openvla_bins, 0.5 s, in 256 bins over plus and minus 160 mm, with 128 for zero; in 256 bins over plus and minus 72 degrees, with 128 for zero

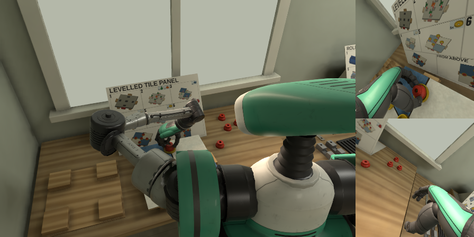R 492 51 1001, 0 80 60, -16 -59 79, 64, tips 15 7 124, 24 86 126, 7 87 125, -10 41 66, -22 39 59. L -36 107 1047, 0 79 61, 98 12 -17, 30, tips 15 -23 124, 24 -69 126, 6 -69 125, -10 -40 66, -21 -39 59. Base. Camera 798, 0 -80 -60

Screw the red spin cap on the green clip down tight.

128 128 128 128 128 128 171 128 128 128 128 128 128 128 128 128 128 128 128 128 128 128 129 128 129 128 149 144 28 128 126 127 128 131 127 128 131 128 128 128 128 128 128 128 128 128 128
